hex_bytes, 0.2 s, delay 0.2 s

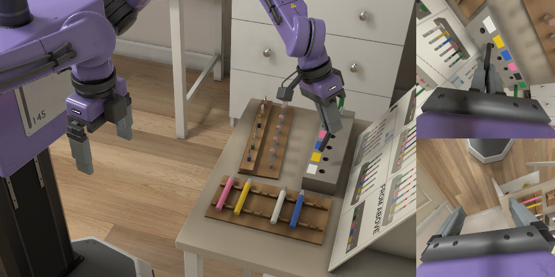R -178 620 743, 0 100 0, 52 0 85, 94. L 259 739 959, 35 93 -13, -38 27 88, 11. Base. Camera 856, 0 63 78, 100 1 0

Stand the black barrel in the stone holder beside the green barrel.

8008008008008008000007628D47FC8026C5945FFF800800800
